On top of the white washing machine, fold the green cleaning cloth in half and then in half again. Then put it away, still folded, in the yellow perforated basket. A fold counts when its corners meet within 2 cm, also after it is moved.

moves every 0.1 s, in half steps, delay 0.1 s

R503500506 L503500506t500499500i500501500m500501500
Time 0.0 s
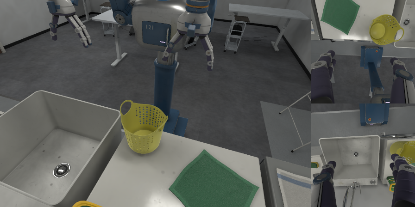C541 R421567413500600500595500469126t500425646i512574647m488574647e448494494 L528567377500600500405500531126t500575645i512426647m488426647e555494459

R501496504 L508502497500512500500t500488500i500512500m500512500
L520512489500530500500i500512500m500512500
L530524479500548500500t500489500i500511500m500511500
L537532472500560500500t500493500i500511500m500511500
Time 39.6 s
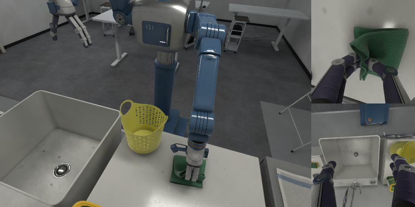C541 R421567413500600500595500469126t500425646i512574647m488574647e448494494 L538655326500598479523520595000t500510646i512494647m488494647e552556411

hold
hold
L507518535
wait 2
L510500541510498496500
L510484550516498496500
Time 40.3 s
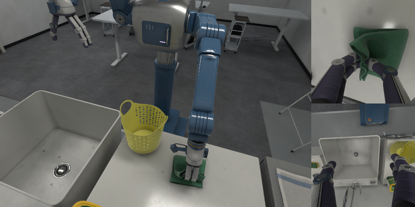C541 R421567413500600500595500469126t500425646i512574647m488574647e448494494 L537655326500598479523520595000t500510646i512494647m488494647e552556411

L513470558518498496500
L515470566518498496500
L517472571516498496500
L517478568516498496500
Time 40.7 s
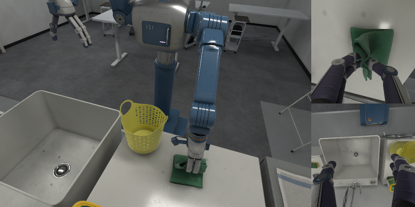C541 R421567412500600501595500469126t500425646i512574647m488574647e448494494 L538647331503599486522513597000t500510646i512494647m488494647e553547413

L515484564514498497500
L514492557514500497500
L513496550511500497500
L510498535508500497500
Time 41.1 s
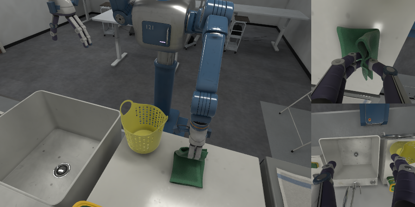C541 R421567413500600500595500469126t500425646i512574647m488574647e448494494 L541643342504600494521505598000t500511646i512494647m488494647e554538416

L506500508
L501502484499500499500
L497508472494500500500
L496516470493500501500
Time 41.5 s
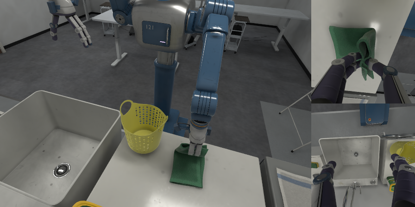C541 R421567413500600500595500469126t500425646i512574647m488574647e448494494 L541643344505600497522501598000t500511646i512494647m488494647e554539416

L494522472492500503500
L494522477492500503500
L497522483490500501500
L499522490493498501500
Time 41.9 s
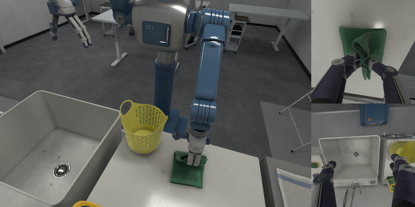C541 R421567412500600500595500469126t500425646i512574647m488574647e448494494 L539648336504600492522507597000t500510646i512494647m488494647e553546413

L499522499496498501500
L501520507497500500500
L504516516
hold
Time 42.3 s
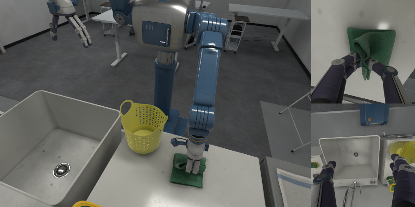C541 R421567412500600500595500469126t500425646i512574647m488574647e448494494 L538651330503599486521513597000t500510646i512494647m488494647e552551412

hold
L507510527
hold
hold
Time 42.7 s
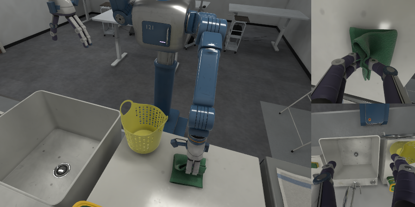C541 R421567413500600500595500469126t500425646i512574647m488574647e448494494 L538650329502599485521514597000t500510646i512494647m488494647e552551412

hold
L506522525501500499500
L504530521500500500500
L504534518499500501500
L504530518497500500500
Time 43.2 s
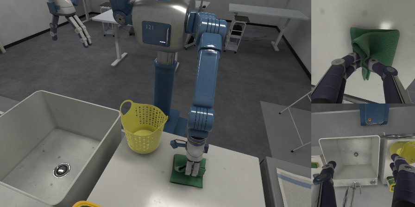C541 R421567413500600500595500469126t500425646i512574647m488574647e448494494 L538652329502599483521516596000t500510646i512494647m488494647e552553412

L506524523
L506514525
hold
hold
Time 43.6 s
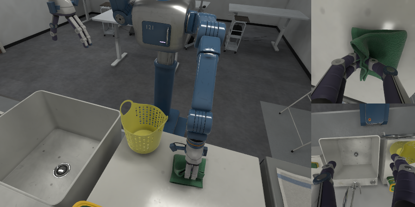C541 R421567412500600500595500469126t500425646i512574647m488574647e448494494 L537655327502598480521519596000t500510646i512494647m488494647e552554412

hold
Lt500485493m500512495
L507514530t500496497i500499499m500500499
Lt500518500i500478501m500478501
L508514528t500533500i500468501m500465500
L507512527t500533500i500466500m500466500
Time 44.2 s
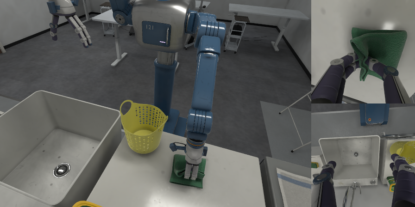C541 R421567413500600500595500469126t500425646i512574647m488574647e448494494 L537655327501598480521520596006t500513645i512489647m488490647e552554412

L507512527504500499500t500520499i500478499
L506514525503500500500t500510499m500490499
L507514524t500505499i500497499
L507512524t500504499
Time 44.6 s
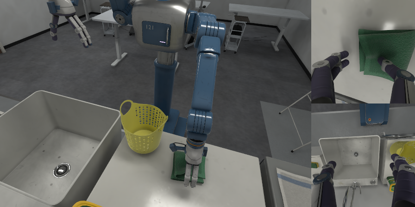C541 R421567413500600500595500469126t500425646i512574647m488574647e448494494 L537655326501598479521521595070t500544646i512457647m488457647e552554412

L506512525504498499500
L507514527t500501500
L507516527504500499500t500498501
Lt500497501
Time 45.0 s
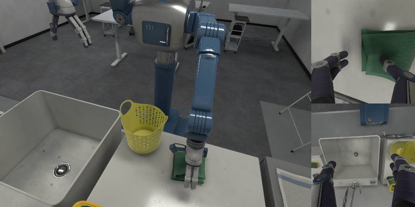C541 R421567413500600500595500469126t500425646i512574647m488574647e448494494 L537654325501597478521522595075t500548645i512457647m488456647e551555412

L507514530504500499500t500496501
L507512530t500497500
L507510530
L507502533507502499500
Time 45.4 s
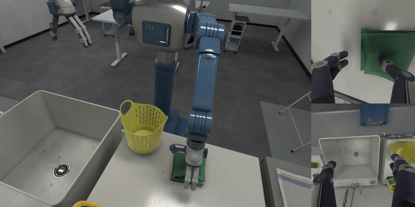C541 R421567413500600500595500469126t500425646i512574647m488574647e448494494 L537654324501597477521523595072t500545646i512457647m488456647e551556412

L508492537508506497500t500501500
L510486541511518497500t500501500
L510488544514534494500
L511496548517548492500
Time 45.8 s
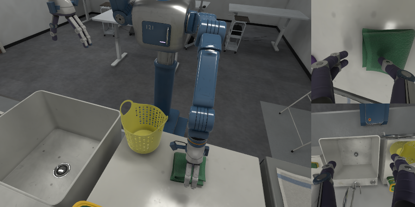C541 R421567412500600500595500469126t500425646i512574647m488574647e448494494 L536649324500597478527522594071t500545646i512457647m488456647e552552412

L508502551516558490500
L510508555516562490500
L510512555517564489500
L508512551514562489500
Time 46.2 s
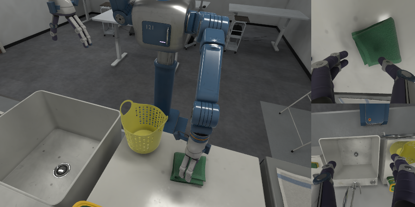C541 R421567412500600500595500469126t500425646i512574647m488574647e448494494 L537645328498599484562514577071t500545646i512457647m488456647e553549413

L507514547511564492500
L507516541508564492500
L506516537506564492500
L506516534503562492500
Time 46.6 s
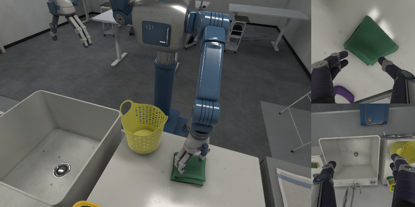C541 R421567413500600500595500469126t500425646i512574647m488574647e448494494 L537645331498599488591506542071t500545646i512457647m488456647e553547413

L506516531501562493500
L506516528501564493500
L504516527501560493500
L506512523503538494500
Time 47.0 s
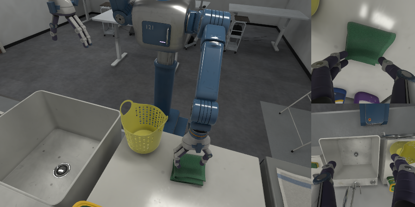C541 R421567413500600500595500469126t500425646i512574647m488574647e448494494 L537647333498599488600502498071t500545646i512457647m488456647e553546413

L504508518503514497500
hold
hold
hold
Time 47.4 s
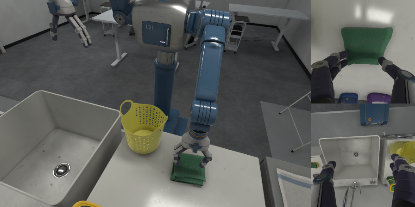C541 R421567413500600500595500469126t500425646i512574647m488574647e448494494 L537648334498599488598499480071t500545646i512457647m488456647e553546413

hold
hold
L504502516
hold
L506504517
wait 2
L507520521504498499500
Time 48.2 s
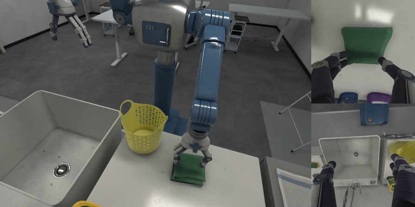C541 R421567413500600500595500469126t500425646i512574647m488574647e448494494 L537648334498599488598499480071t500545646i512457647m488456647e553546413

L508534525508498497500
L510542527511498497500
L510544530513498499500
L511542534511498497500
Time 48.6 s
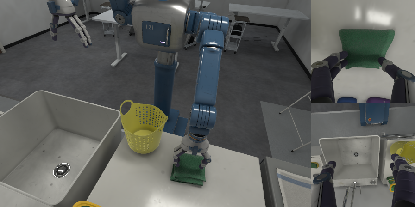C541 R421567413500600500595500469126t500425646i512574647m488574647e448494494 L537652334499600491598499481071t500545646i512457647m488456647e553550412

L511538537510498499500
L510532538510500499500
L510528535510496499500
L510524538510476496500i500499500m500501500
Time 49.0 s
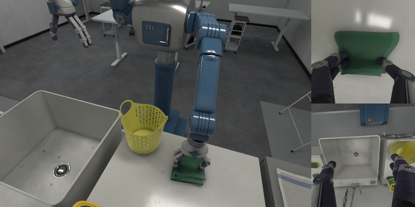C541 R421567413500600500595500469126t500425646i512574647m488574647e448494494 L538658335499600495598500482072t500545646i512457647m488456647e553556411

L510522541510452496500
L510522544511440497500
L510522544511438497500
L511522545511440497500
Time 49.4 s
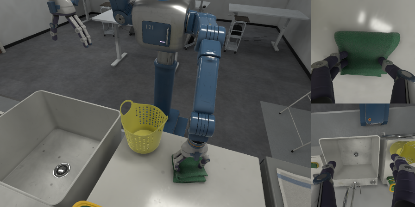C541 R421567413500600500595500469126t500425646i512574647m488574647e448494494 L538658336500600497600500509071t500545646i512457646m488456647e552558411

L513522547511438497500m500501499
L513522547511438497500
L513522547510438496500t500501500
L513520547510438496500m500501500
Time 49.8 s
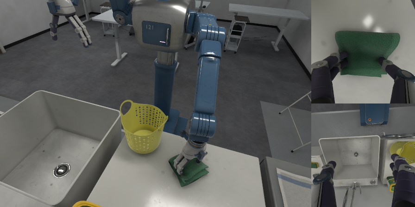C541 R421567413500600500595500469126t500425646i512574647m488574647e448494494 L539658337500600499589500545071t500545646i512456646m488456646e553558411

L513518547508438497500
L513518547506436497500i500498501m500501501
L513516544506438497500
L511514542506438497500
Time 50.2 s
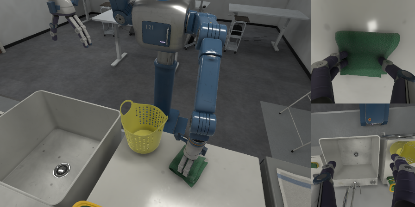C541 R421567413500600500595500469126t500425646i512574647m488574647e448494494 L539658339500600500557500582072t500545645i512456647m488456646e553555411

L511512540506438497500
L513510538506440497500
L513510538504438499500
L514506540503438500500i500500499m500502500
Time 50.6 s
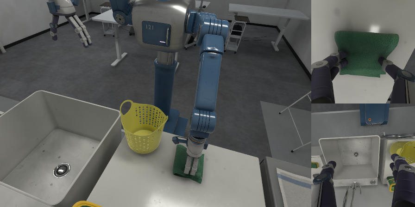C541 R421567413500600500595500469126t500425646i512574647m488574647e448494494 L540658341500600500517500599073t500545645i512455647m488455647e554552412

L515506541503436500500i500501499
L514506542504438499500
L513504541504438499500
L514504537501438499500
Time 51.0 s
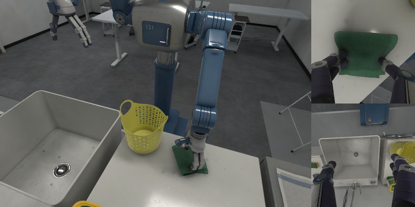C541 R421567413500600500595500469126t500425646i512574647m488574647e448494494 L542658347500600500473500596072t500545645i512456646m488456646e555547413

L514504534501438499500m500502501
L513502533501438499500i500500501
L513504533503438500500
L514504534501438501500m500503500
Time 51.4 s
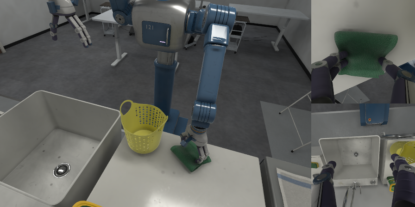C541 R421567413500600500595500469126t500425646i512574647m488574647e448494494 L543658353500600500435500576072t500545645i512456646m488456647e557542414

L515504535500438500500
L515504538501444499500
L515504541503454500500
L514502540503466500500
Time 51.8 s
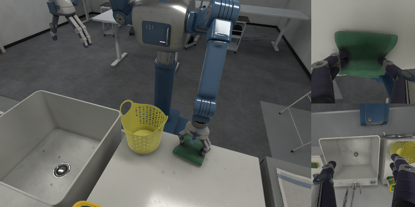C541 R421567413500600500595500469126t500425646i512574647m488574647e448494494 L545658359500600500410500543072t500545645i512457647m488457647e559537416

L513500533501480501500
L510486521m500501500
L507470513503504500500
L506460508501522499500
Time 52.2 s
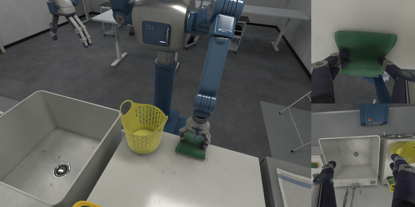C541 R421567413500600500595500469126t500425646i512574647m488574647e448494494 L546657364499600500404500528072t500546645i512456647m488457647e562533417

L503458506500542497500t500499500m500499500
L503468508500556494500
L503476511501568493500
L501484513500572492500
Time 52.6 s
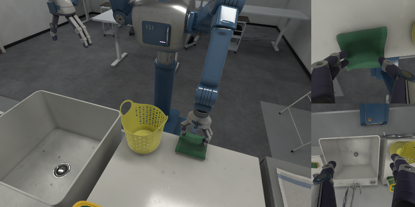C541 R421567413500600500595500469126t500425646i512574647m488574647e448494494 L546650365501600500415501553071t500545645i512456647m488457647e562528420

L500488514500572492500
L499492518497572486500
L499496518493570482500
L499498521487568476500
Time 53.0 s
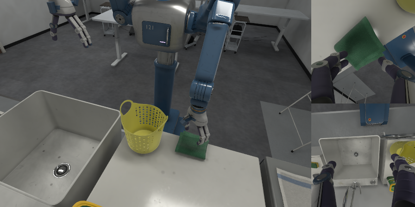C541 R421567412500600501595500469126t500425646i512574647m488574647e448494494 L546648367508600498453506588071t500545645i512456647m488457647e559525422

L501498521486566475500
L506500523482556479500
L508504523482548484500
L511506523480542489500
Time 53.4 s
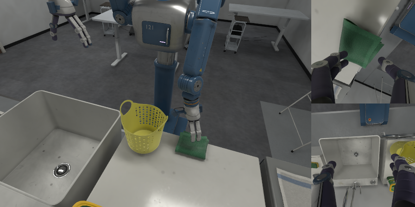C541 R421567413500600500595500469126t500425646i512574647m488574647e448494494 L546648371519596481500519598071t500545646i512456647m488457647e550521426

L511508523480536491500
L510510524482530496500
L508510523483526497500
L507508518487520499500
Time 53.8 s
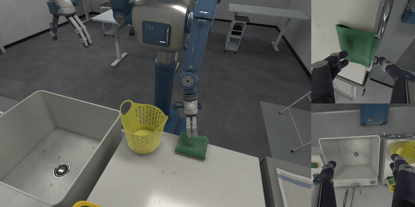C541 R421567413500600500595500469126t500425646i512574647m488574647e448494494 L546649374518592464527531591071t500545646i512456647m488457647e548519428

L506506514
L504504510497504500500
hold
hold
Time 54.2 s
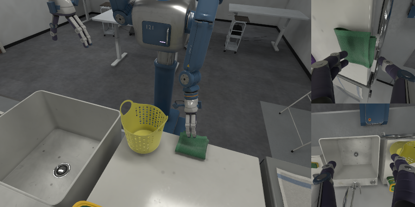C541 R421567413500600500595500469126t500425646i512574647m488574647e448494494 L547650375515589457535536587071t500545646i512456647m488457647e550519428

hold
L504516501484498501500t500504500i500496500m500495500
L501530496470498504500
L499542499467498507500
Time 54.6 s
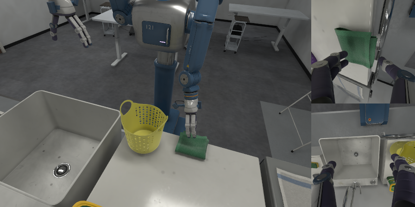C541 R421567413500600500595500469126t500425646i512574647m488574647e448494494 L547650374514587454535539585073t500545646i512455647m488456647e549521427

L497542500472498508500m500499500
L500538503480498506500
L501530504486498503500
L499516499
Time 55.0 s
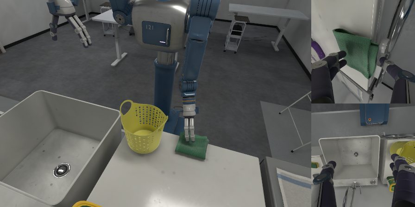C541 R421567412500600500595500469126t500425646i512574647m488574647e448494494 L546659373511578438531557576079t500549646i512452647m488452647e544532421

L497502492
L497496489
L499496490
L500490492500502503500
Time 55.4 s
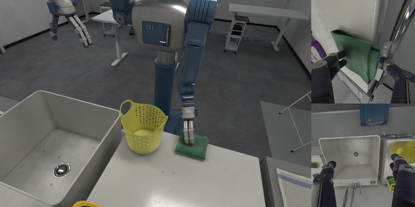C541 R421567413500600500595500469126t500425646i512574647m488574647e448494494 L545661371511575435530559575079t500549646i512452647m488452647e543535420

L500480494
L500476497504502501500
L500474497506502500500
L500474497508502500500
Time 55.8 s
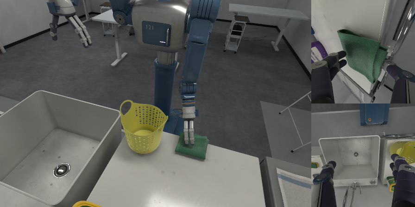C541 R421567412500600500595500469126t500425646i512574647m488574647e448494494 L545658369509576436530559575079t500549646i512452647m488452647e546532421

L501476496511502500500
L501480493511504500500
L500484492511504500500
L500488497
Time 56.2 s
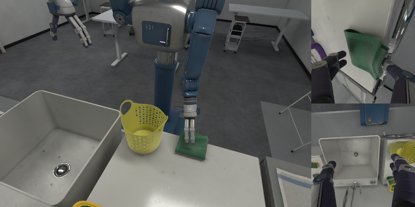C541 R421567413500600500595500469126t500425646i512574647m488574647e448494494 L544653367508581442532553578079t500549646i512452647m488452647e550526423

hold
hold
hold
hold
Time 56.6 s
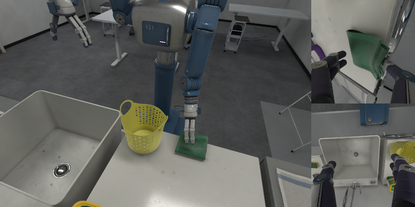C541 R421567413500600500595500469126t500425646i512574647m488574647e448494494 L544652366507583444533551580079t500549646i512452647m488452647e551524424

hold
L504502504
hold
hold
hold
